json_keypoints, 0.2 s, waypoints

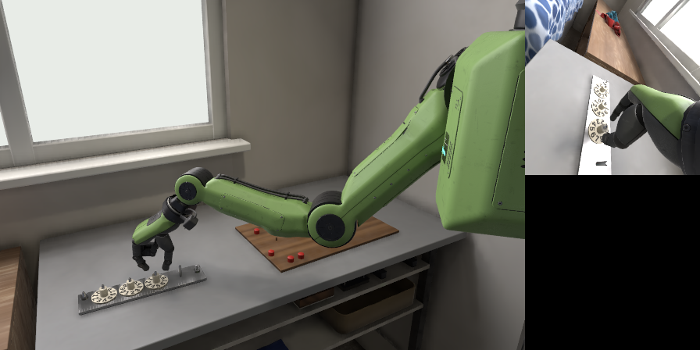R 676 -97 54, 5 -12 -99, 94 33 0, 16, tips 16 25 125, 15 68 126, 6 44 73, -10 40 66. Base. Camera 219 539 538, 28 -90 -34, -96 -30 -1
{"arm": {"points": [670.2, -82.7, 173.0, 658.8, -103.4, 53.9, 693.1, -91.4, 54.1], "thumb": [15.5, 24.9, 124.9], "index": [15.3, 68.2, 125.7], "middle": [6.3, 44.3, 73.2], "ring": [-10.0, 40.1, 65.8]}, "base": [0.0, 0.0, 0.000]}

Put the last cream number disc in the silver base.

{"arm": {"points": [647.8, -111.0, 193.1, 636.0, -131.4, 74.0, 670.4, -119.3, 74.1], "thumb": [15.7, 24.8, 124.9], "index": [15.3, 67.9, 125.7], "middle": [6.3, 43.2, 74.0], "ring": [-10.0, 40.1, 65.6]}, "base": [0.1, 0.0, -0.001]}
